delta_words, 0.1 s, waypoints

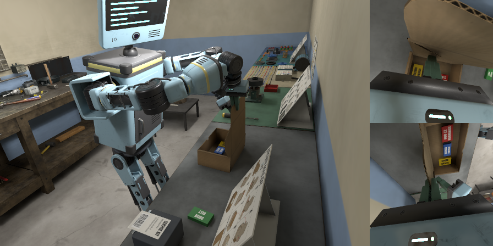R 178 386 943, 15 95 27, -90 1 44, 3. L 201 483 1034, 44 84 -33, -45 -11 -89, 0. Base. Camera 1548, -4 42 91, 100 9 0

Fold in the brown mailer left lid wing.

R left 2 down 6 away 2 ccw 1 tipleft 1 close 3 L left 6 away 9 tipaway 0 B500500500
